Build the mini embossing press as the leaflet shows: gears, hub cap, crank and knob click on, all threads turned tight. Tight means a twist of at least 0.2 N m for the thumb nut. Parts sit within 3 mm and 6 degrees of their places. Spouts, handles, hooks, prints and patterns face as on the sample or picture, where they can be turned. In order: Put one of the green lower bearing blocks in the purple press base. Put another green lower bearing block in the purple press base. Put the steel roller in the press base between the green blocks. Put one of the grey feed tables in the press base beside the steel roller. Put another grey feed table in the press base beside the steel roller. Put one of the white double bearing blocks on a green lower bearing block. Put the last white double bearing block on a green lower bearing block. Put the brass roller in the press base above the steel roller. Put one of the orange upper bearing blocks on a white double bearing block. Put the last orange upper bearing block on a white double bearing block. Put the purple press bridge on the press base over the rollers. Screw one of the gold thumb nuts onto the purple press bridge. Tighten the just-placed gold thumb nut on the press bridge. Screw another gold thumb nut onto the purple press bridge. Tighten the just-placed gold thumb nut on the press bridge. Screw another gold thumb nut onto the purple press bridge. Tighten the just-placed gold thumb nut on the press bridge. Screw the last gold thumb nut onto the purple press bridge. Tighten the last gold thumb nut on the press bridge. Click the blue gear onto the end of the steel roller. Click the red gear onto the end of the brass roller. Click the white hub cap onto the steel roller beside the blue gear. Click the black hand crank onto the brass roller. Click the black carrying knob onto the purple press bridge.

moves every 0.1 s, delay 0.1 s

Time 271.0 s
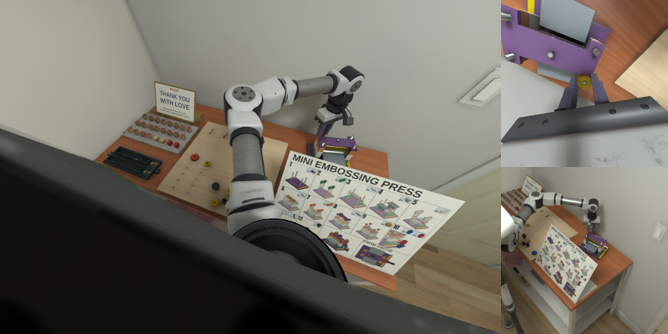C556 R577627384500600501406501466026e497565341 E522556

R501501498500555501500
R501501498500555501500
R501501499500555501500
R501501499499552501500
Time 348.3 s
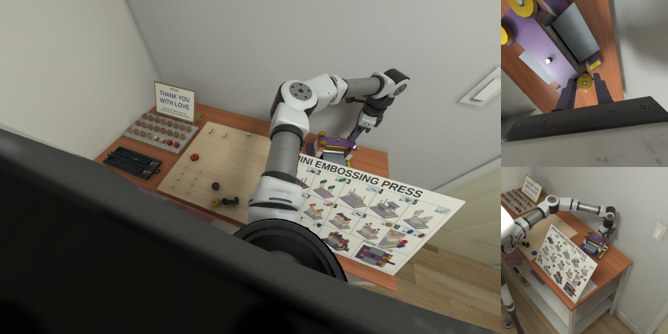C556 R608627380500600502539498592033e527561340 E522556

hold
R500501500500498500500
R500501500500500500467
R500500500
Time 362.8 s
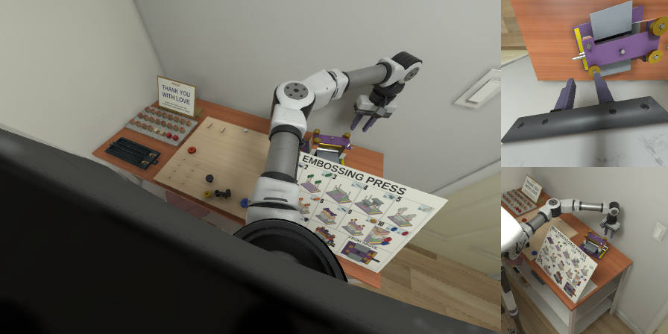C556 R608616380501600502402500519035e525562341 E522556

B496457519
B496456520
B496455520
B496456520
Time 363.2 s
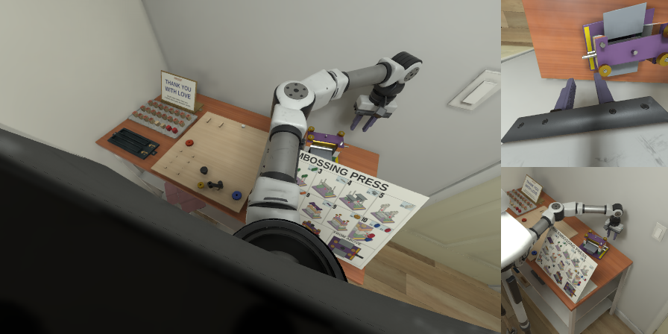C556 R608616380501600502402500519035e525562341 E522556

B496457519
B496459518
B496462517
B497466516
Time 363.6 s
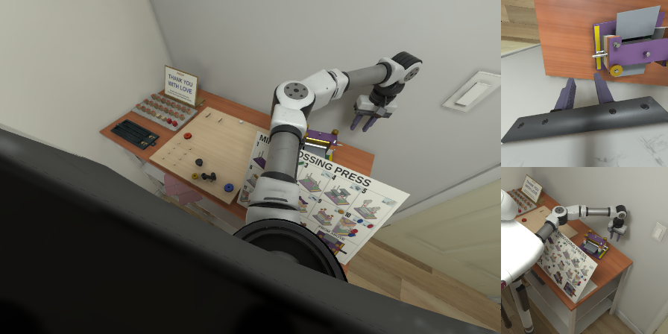C556 R608616380501600502402500519035e525562341 E522556

B497470514
B497474511
B498479509
B499484507
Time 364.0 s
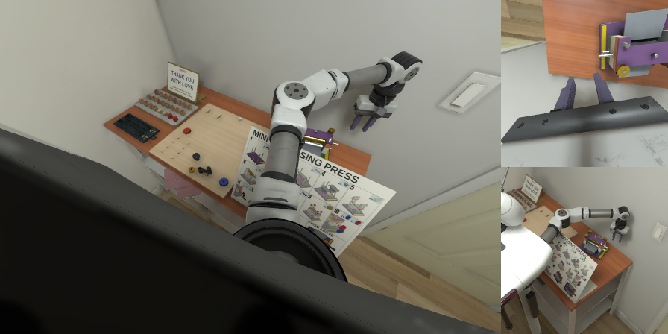C556 R608616380501600502402500519035e526562341 E522556

B499490505
hold
hold
hold
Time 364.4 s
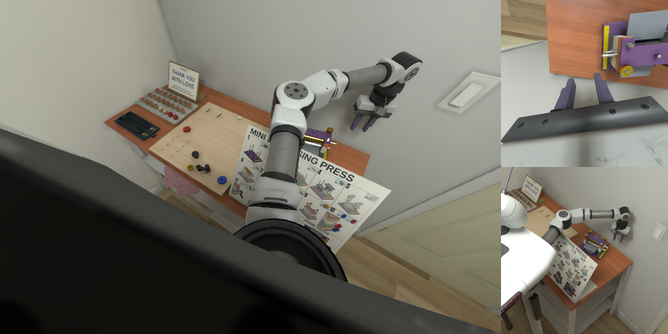C556 R608616380500600502402500519035e526562340 E522556

hold
hold
hold
hold
E498499
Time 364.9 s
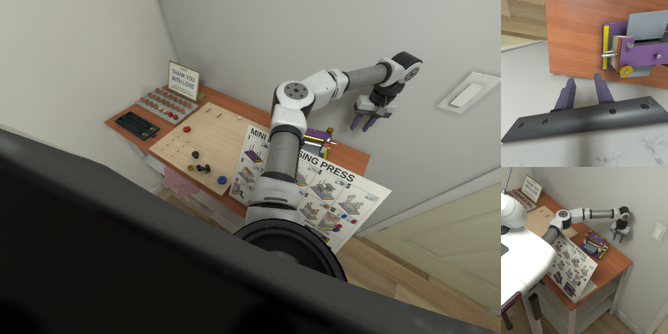C556 R608616380501600502402500519035e526562340 E522556

E482495
E452487
E418478
E392471
E384469
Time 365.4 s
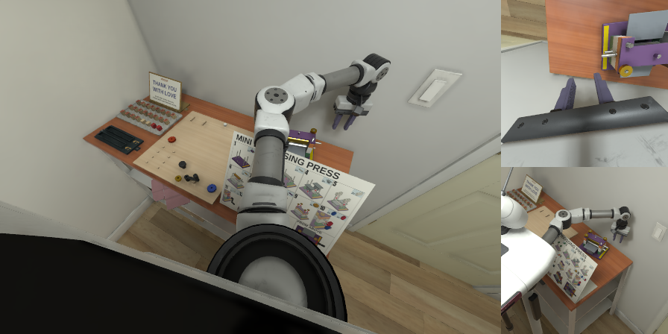C554 R585617393500600502400500505035e511562342 E513554

E396472
E427480
hold
hold
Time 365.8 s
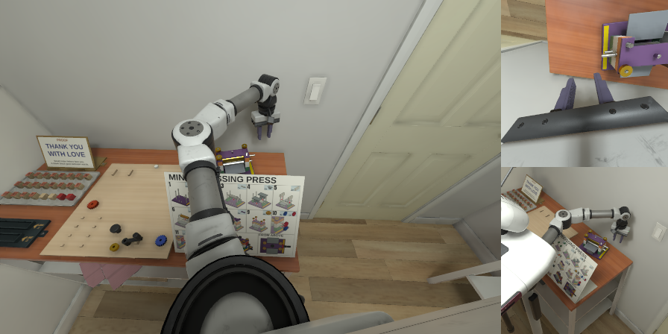C547 R510618411500600502408500462035e465564333 E488547

hold
hold
hold
hold
R494499495500498500509
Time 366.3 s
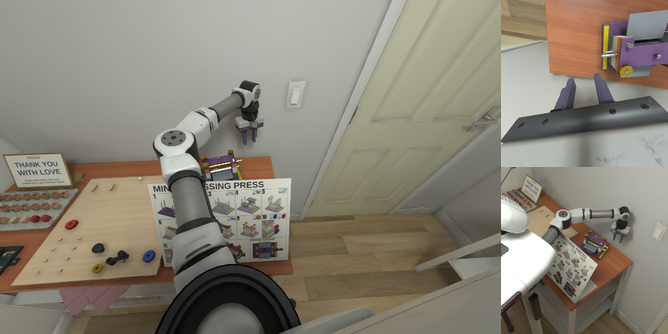C546 R500619411500600502410500456035e459564331 E485546

R486498490500495500500
R474496482500490500500
R465494475500487500500
R458493470500484499500
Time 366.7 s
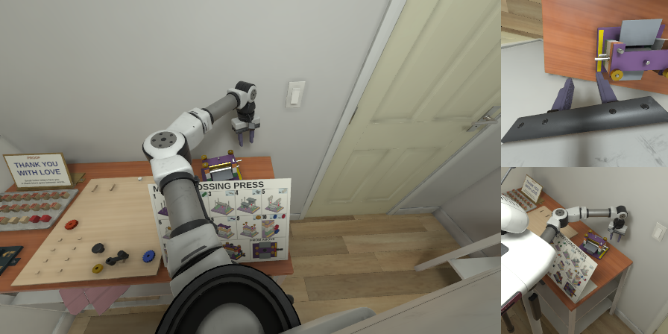C546 R494618407499600502413500450044e452563327 E485546

R456493468500483499500
R454494468499483500500
R454495468499483500500
R453495469499483500500
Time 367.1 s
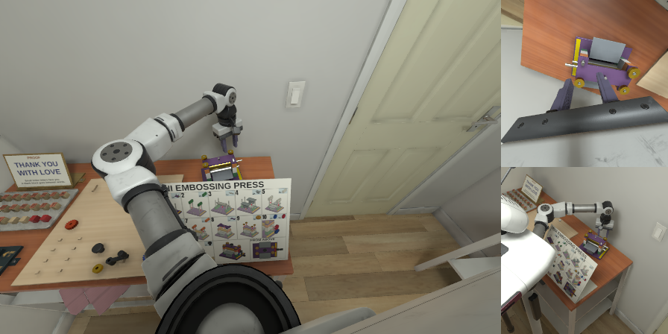C546 R477615394499600502427501431044e435561314 E485546

R453496470500483500500
R452497470500483500500
R452498471499482499500
R451499472499482499500
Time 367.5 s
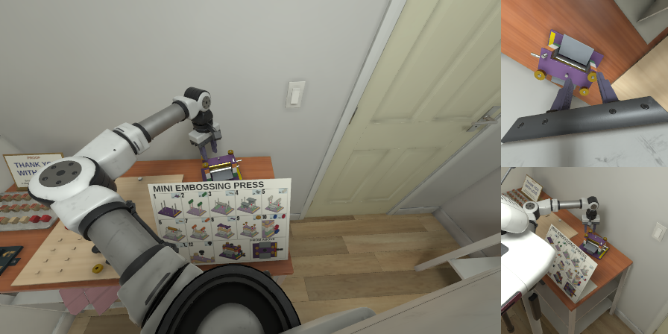C546 R457614382499600502446501416044e423559298 E485546

R451500472499483500500
R451501472500483500500
R451501471500483500500
R452501470500483500500
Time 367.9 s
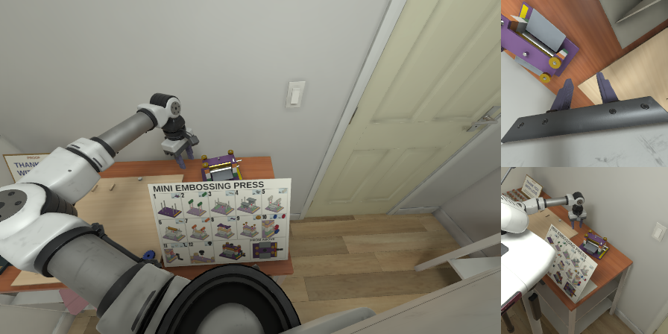C546 R437614370500600501469501405044e415558282 E485546

R453501469499483500500
R454501467499483500500
R455501466499482500500
R456501464500483500500
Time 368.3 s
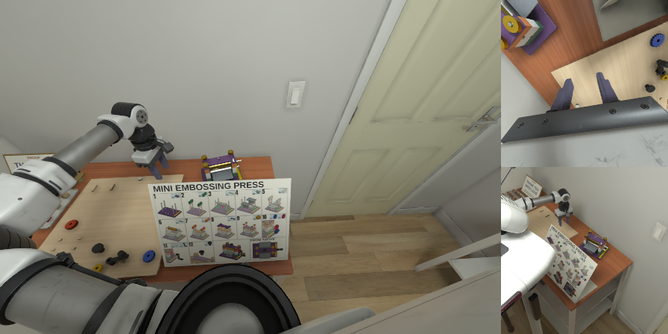C546 R418614357500600501493501400044e410558267 E485546

R457502463500483500500
R458502462500483500500
R460503461499482500500
R462507459499482500500
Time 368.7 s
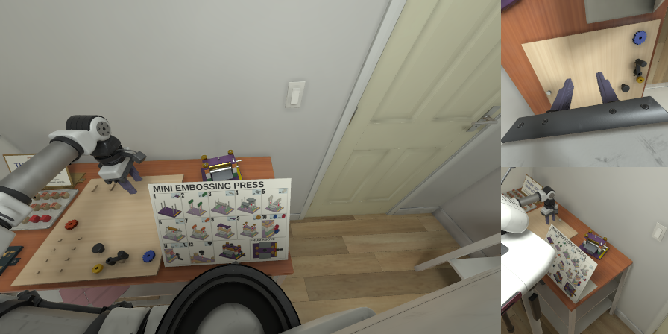C546 R400615341500600501518501402044e409558252 E485546

R465511458500482500500
R469516457500481500500
R473520456500481500500
R479526456499481500500
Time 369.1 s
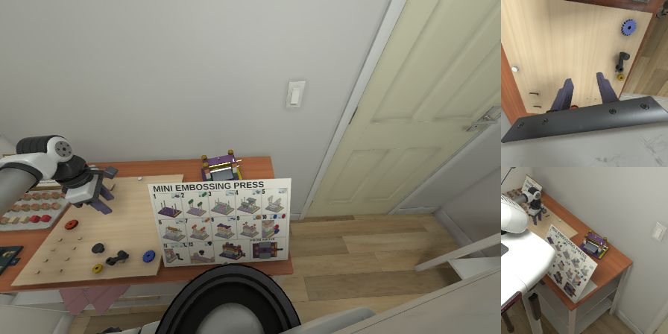C546 R385619324500600501543501410044e409560237 E485546

R483530456499482500500
R488535457500482500500
R492536458500483500500
R494535462500484500500
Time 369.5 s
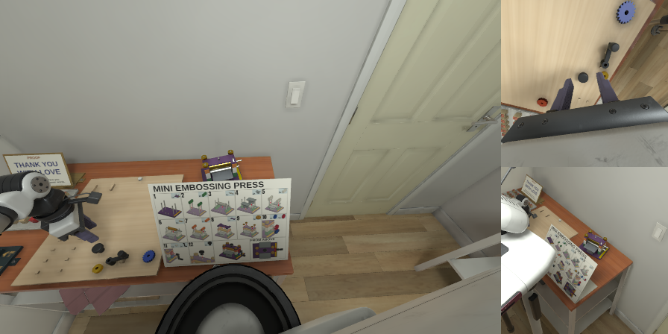C546 R378631306500600500566500425044e412565223 E485546

R495531466499486500500
R497524475499489500500e507513482
R498515484500493500500
R499507492
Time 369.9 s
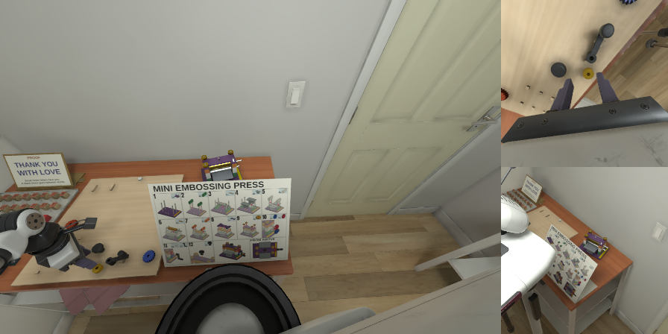C546 R376644292500600500580500439044e415571213 E485546

R499502497500499500500
hold
hold
hold
R500507500
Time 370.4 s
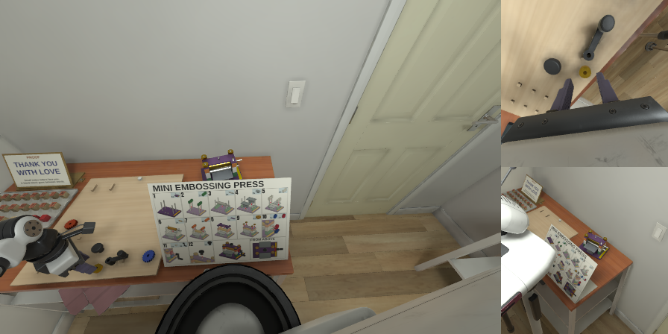C546 R376645290500600500581500442044e416572211 E485546

R500515499500500501500
R501520499
R501519499
R501517500
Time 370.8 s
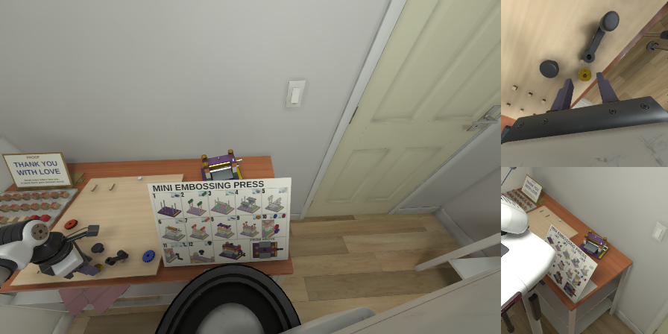C546 R376650289500600500581500442044e416574211 E485546

R500514500
R500509500
hold
hold
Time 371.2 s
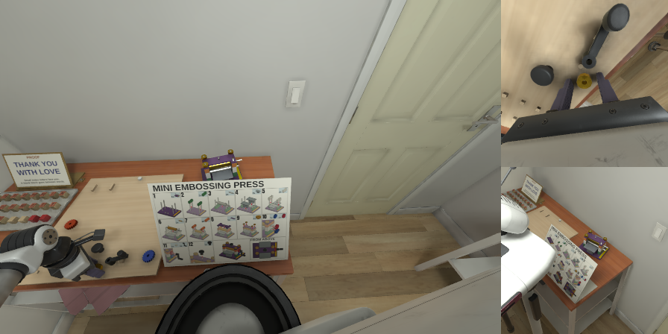C546 R376656289500600500581500442044e416577211 E485546

R500499500500500500468
hold
hold
hold
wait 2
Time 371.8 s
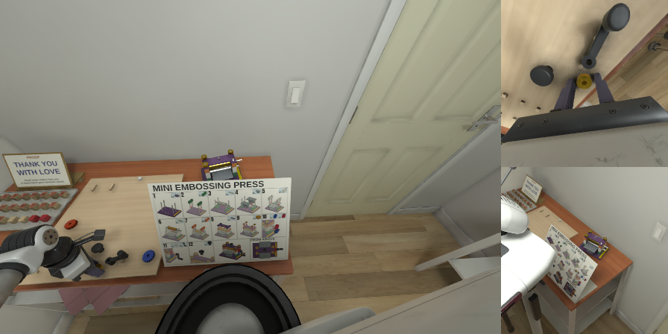C546 R376656289500600500581500442029e416577211 E485546

hold
hold
R499492501500500500490
R498482502
R495467505500498500500
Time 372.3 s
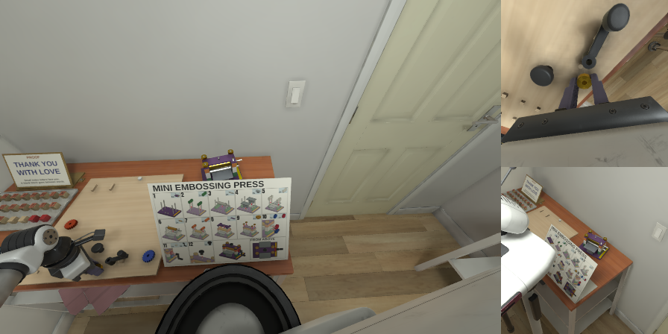C546 R376655289500600500581500442025e416576211 E485546

R493456510500496500500
R493449516500494500500
R497448522500492500500
R504452529500489500500
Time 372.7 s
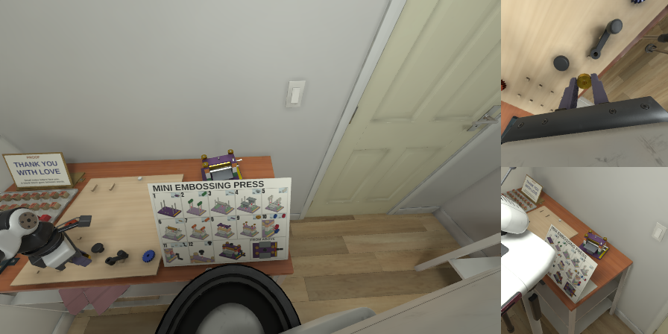C546 R373638293500600500584501446025e415568214 E485546

R513459537500487500500
R522470542500485500500
R528479545500483500500
R533487545500483500500
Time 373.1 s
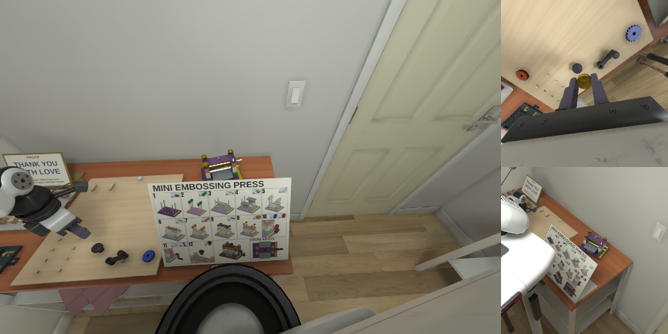C546 R378621307499600500592501462025e412559224 E485546

R535491546500483500500
R536494546500482499500e494497537
R536495546500482500500
R536495545500482500500
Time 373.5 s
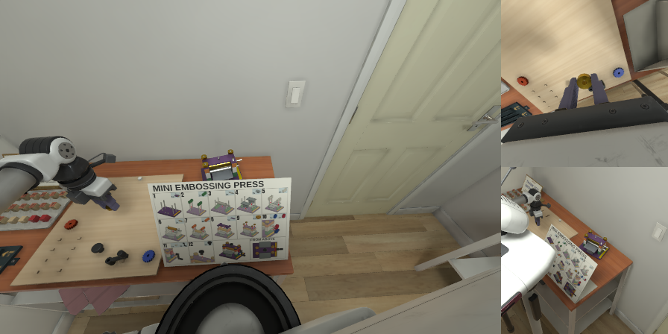C546 R392617327500600500599500486025e410555239 E485546

R537494545500483500500
R538494544501482500500
R539495542501482500500
R541496540500482500500
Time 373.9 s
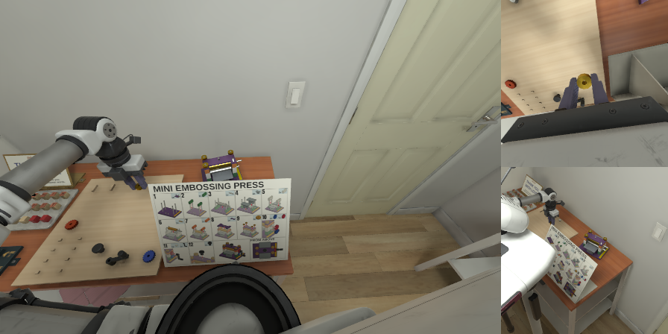C546 R407615345500600500599500511025e410553256 E485546

R542496539500482500500
R545496538500482500500
R546497536501482500500
R547497535501483500500
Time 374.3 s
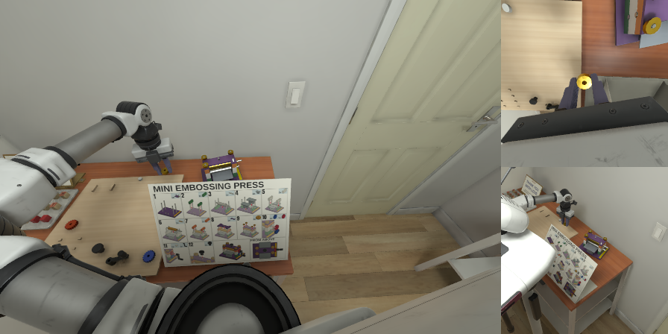C546 R425614362500600500593500536025e414551273 E485546

R547498533500483500500
R548498532500482500500
R549498532500482500500
R549498532501483500500
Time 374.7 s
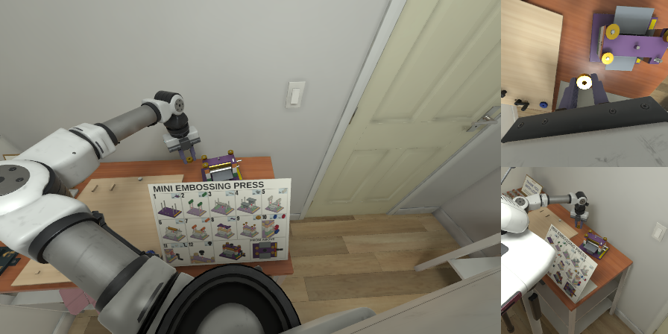C546 R444613376500600500581500558025e421549289 E485546

R549500532501483500500
R549503530500482500500
R549509527500482500500
R545518519500483500500
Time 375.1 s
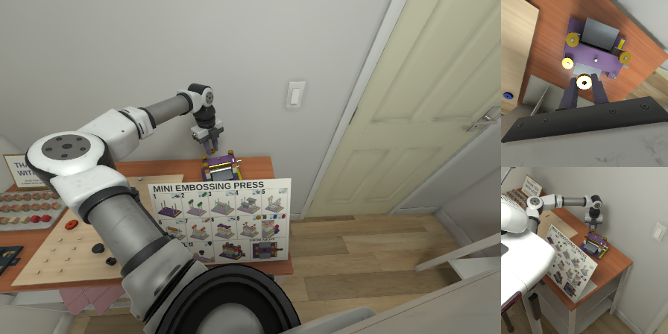C546 R464613389500600500564500577025e432548305 E485546

R538524511501486500500
R525523502501490500500
R514518498501495500500
R505510498500498500500
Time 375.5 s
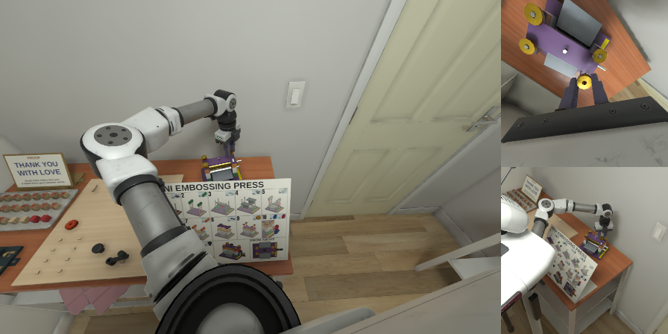C546 R480621394500600501548499588025e439551315 E485546

hold
R500500499
hold
hold
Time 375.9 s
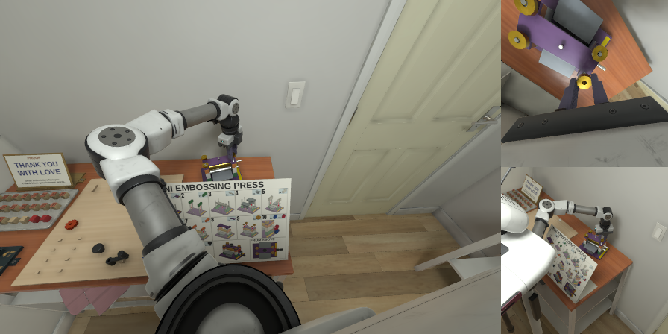C546 R481624394500600501546499589025e439552315 E485546

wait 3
R500500500
hold
hold
R500504500
R501507499
R501507499500500501500
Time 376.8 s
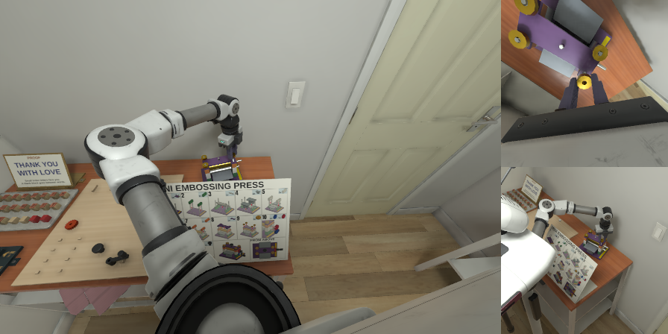C546 R481625394500600501546499589025e439552315 E485546

R500505499
R500505500
R500506500
R500507500
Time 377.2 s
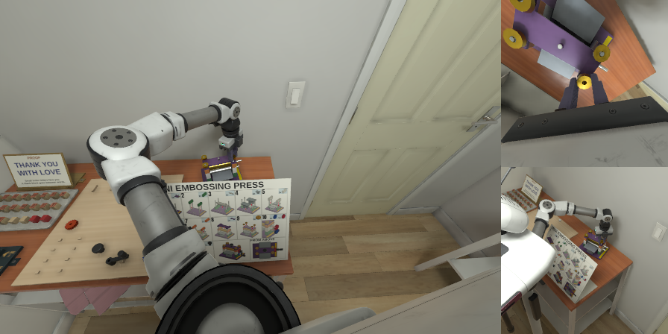C546 R482627393499600501546500589025e439553316 E485546

R500507500
R500505500
R500502500500500500500
hold
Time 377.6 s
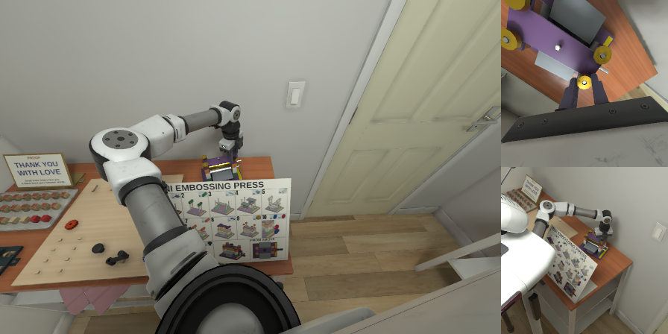C546 R482630394499600501546499589025e439554316 E485546

hold
R500501500500521500500
R500501500500543500500
R500501500499553500500
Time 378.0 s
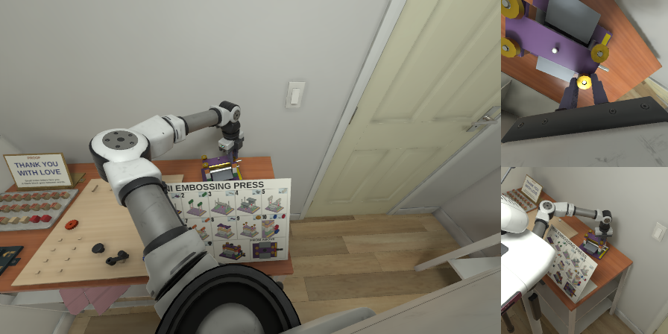C546 R482630393499600502562499579024e439555316 E485546

R500501500499554500500
R500501500499554501500
R500501500499554501500
R500501500499554501500
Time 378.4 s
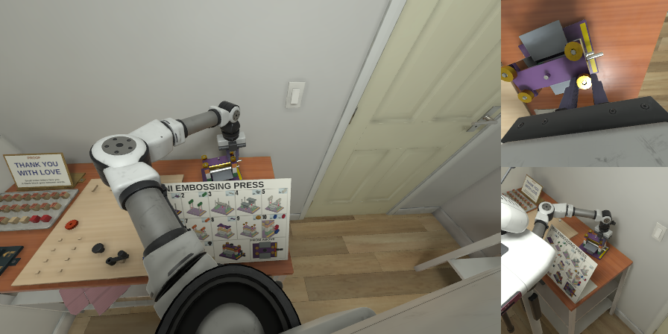C546 R481630393499600502599501514024e438558315 E485546

R501501500499554501500
R501501500499554501500
R501501500499554501500
R501501500499554501500
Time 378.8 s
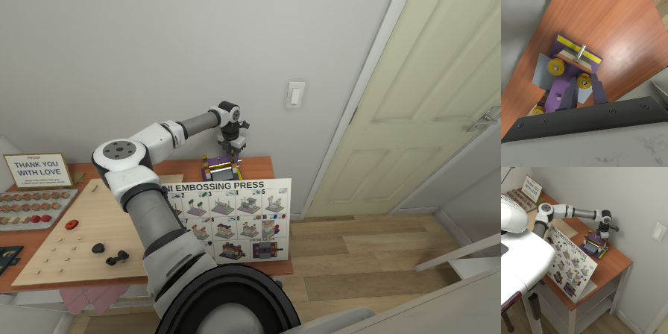C546 R481630393499600501581501442024e437561315 E485546

R501501500499554501500
R501501500500554501500
R501501500500554500500
R502501500499555500500
